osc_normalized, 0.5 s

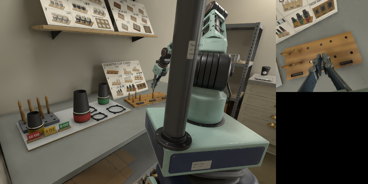R 690 -26 123, 37 17 -91, 41 -91 -1, 5. Camera -369 276 445, 93 -16 -33, -16 -99 4

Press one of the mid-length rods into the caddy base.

[-0.002, 0.000, 0.012, 0.000, 0.000, 0.000, 0.72]
